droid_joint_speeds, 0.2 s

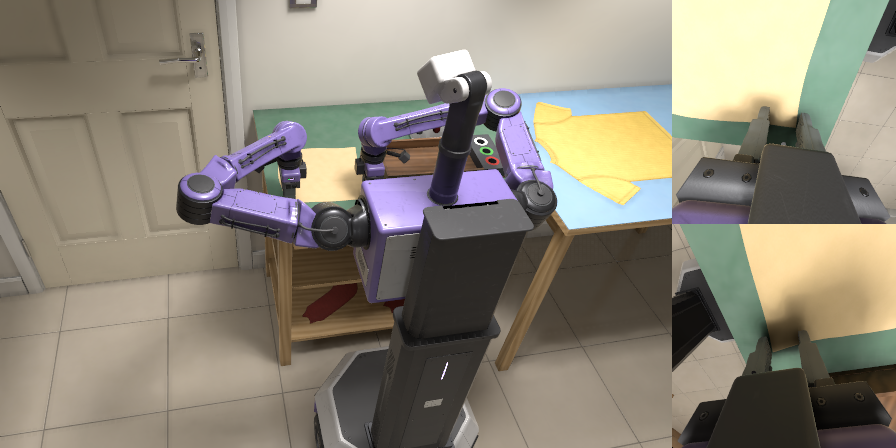R joints 109 10 79 104 -45 -94 30, 372 62 13, 0 0 -100, 100 -2 0, 36. L joints 146 77 37 132 -49 -101 -11, 379 292 13, 0 0 -100, -100 3 0, 36. Torso joints 579. Base. Camera -820 470 1087, 70 -19 -69, -20 -98 6

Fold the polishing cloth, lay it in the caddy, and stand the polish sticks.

[-0.02, -0.01, -0.01, -0.03, -0.01, 0.01, -0.02, 0.62, -0.03, -0.01, -0.01, -0.02, -0.04, 0.03, -0.03, 0.62, -0.001, 0.000, 0.000, 0.00]
